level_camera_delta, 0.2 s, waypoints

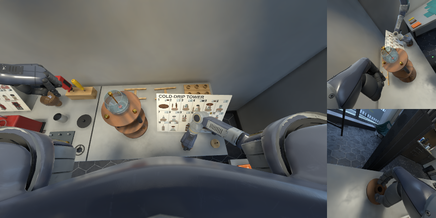R 161 802 105, -1 100 -2, -46 -2 -89, 26, tips 15 22 124, 24 63 125, 6 64 126, -10 40 60, -21 40 54. L -384 365 222, 5 100 2, -92 5 -39, 0, tips 21 -44 81, 17 -47 124, 6 -44 74, -10 -40 67, -22 -39 60. Base. Head -3 66. Camera 828, 0 91 41, 100 0 0

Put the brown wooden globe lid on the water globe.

R500491500500500500485t500507499i499497499m500495498r500500497l500500499 L500500500t501500500i500500500m500500501r500500500l500500501 B500500500
